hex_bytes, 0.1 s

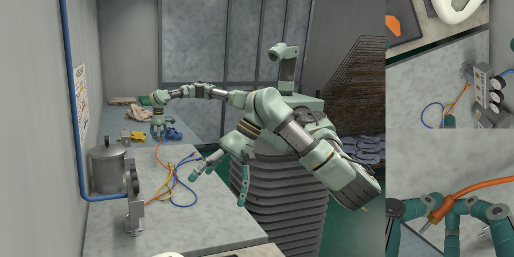R -180 503 1438, 1 100 0, -78 1 -63, 7, tips 0 -17 145, 5 8 143, -5 7 141. L 66 336 630, -49 87 -10, -69 -46 -56, 142, tips 0 82 147, 71 -41 147, -71 -41 147. Base. Camera 608, 1 29 96, 100 -3 0

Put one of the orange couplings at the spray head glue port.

8058417CE8007F46A8C7F800800800800800800800800800800800800800800800000800800800800800800800800800800800800
